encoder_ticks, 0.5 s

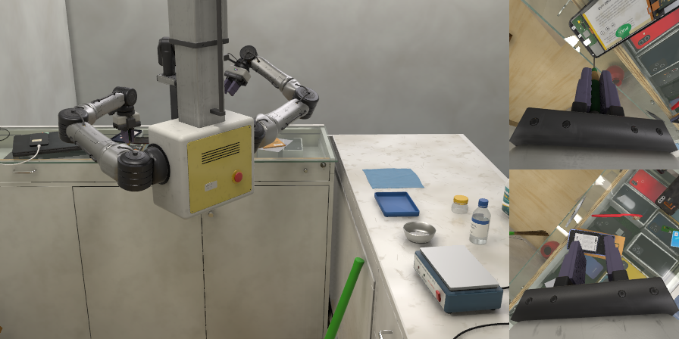R joints 122 83 -95 91 -40 102 -71, 400 -462 242, 0 71 -71, 99 8 8, 28. L joints 99 4 -90 74 99 -93 63, 553 -66 89, 0 0 -100, -12 -99 0, 11. Torso joints 271. Base. Camera -1476 1176 866, 67 -64 -36, -69 -72 -1
3436,2990,964,3088,1598,3207,1241,28,3178,2093,1022,2885,3170,992,2765,11,271,0,0,2048

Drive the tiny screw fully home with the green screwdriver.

3436,2989,964,3087,1599,3208,1242,28,3192,2091,999,2881,3193,1005,3156,0,270,0,0,2048
